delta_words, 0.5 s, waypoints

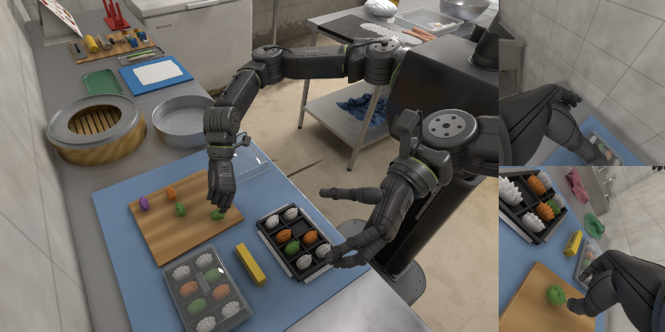R -73 581 434, -31 94 -15, 34 -3 -94, 19, tips 13 17 104, 12 62 105, 6 36 62, -8 34 55, -18 33 50. L 115 356 231, -87 48 11, 5 -14 99, 81, tips 13 10 103, 18 -89 104, 3 -90 105, -11 -90 102, -24 -88 86. Camera 671, 0 72 70, 100 0 0

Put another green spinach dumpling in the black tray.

R left 4 down 42 away 3 tipaway 0t500498500i500501500m500500500r500500500l500501499 L right 0 tipaway 0
